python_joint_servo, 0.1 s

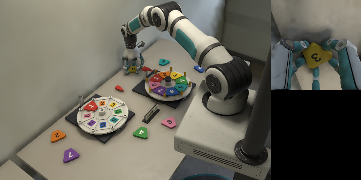R joints 33 68 56 0 55 -144, 644 -382 17, 0 0 -100, -35 94 0, 64, tips 0 -39 147, 35 -12 147, 24 33 147, -24 33 147, -35 -12 147. Torso joints 708. Base. Camera -21 733 912, 40 -66 -63, -89 -46 -7
arm.servo_j([0.580, 1.194, 0.985, -0.001, 0.965, -2.506])
arm.gripper.move(0.064)
arm.move_thumb(0.000, -0.039, 0.147)
arm.move_index(0.035, -0.012, 0.147)
arm.move_middle(0.024, 0.033, 0.147)
arm.move_ring(-0.024, 0.033, 0.147)
arm.move_little(-0.035, -0.012, 0.147)
torso.move(0.708)
base.move(0.000, 0.000, 0.000)

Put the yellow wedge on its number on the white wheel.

arm.move_thumb(0.000, -0.038, 0.147)
arm.move_index(0.030, -0.010, 0.147)
arm.move_ring(-0.024, 0.034, 0.147)
arm.move_little(-0.031, -0.010, 0.147)
